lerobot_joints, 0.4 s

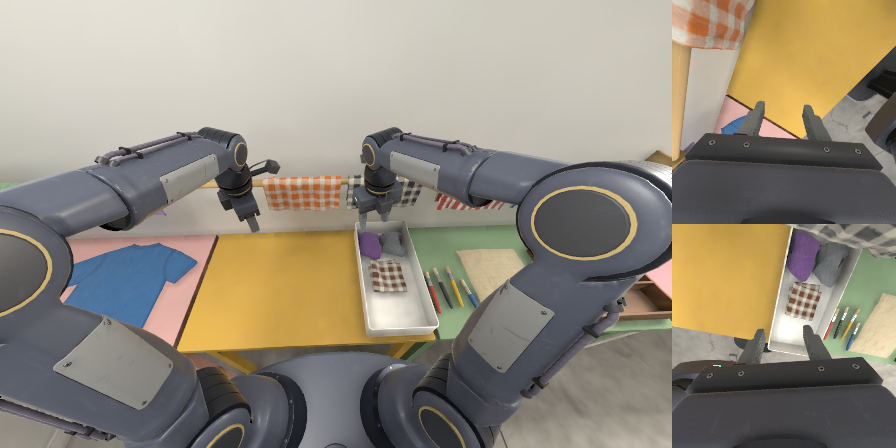R joints -32 23 -14 92 -18 71 7, 458 -129 347, 5 -4 -100, 31 -95 5, 54. L joints -37 17 -28 94 -19 67 -48, 465 201 365, 15 7 -99, -89 -43 -17, 54. Torso joints 592. Base. Head -3 49. Camera 51 -4 803, 66 -3 -75, -5 -100 0
{"right_j1.pos": -32.5, "right_j2.pos": 22.9, "right_j3.pos": -14.0, "right_j4.pos": 91.7, "right_j5.pos": -17.7, "right_j6.pos": 71.4, "right_j7.pos": 7.3, "right_grip.pos": 49, "left_j1.pos": -37.3, "left_j2.pos": 16.6, "left_j3.pos": -27.6, "left_j4.pos": 94.3, "left_j5.pos": -19.3, "left_j6.pos": 67.4, "left_j7.pos": -47.9, "left_grip.pos": 50, "t1.pos": 592.0, "forward.pos": 0.0, "left.pos": 0.0, "turn_left.pos": 0.0, "pan.pos": -3.0, "tilt.pos": 48.7}

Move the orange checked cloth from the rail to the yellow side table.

{"right_j1.pos": -35.0, "right_j2.pos": 23.5, "right_j3.pos": -11.1, "right_j4.pos": 88.2, "right_j5.pos": -22.7, "right_j6.pos": 72.7, "right_j7.pos": -1.6, "right_grip.pos": 49, "left_j1.pos": -35.0, "left_j2.pos": 20.3, "left_j3.pos": -25.7, "left_j4.pos": 85.3, "left_j5.pos": -16.6, "left_j6.pos": 72.6, "left_j7.pos": -55.7, "left_grip.pos": 50, "t1.pos": 591.9, "forward.pos": 0.0, "left.pos": 0.0, "turn_left.pos": 0.0, "pan.pos": -3.1, "tilt.pos": 48.7}
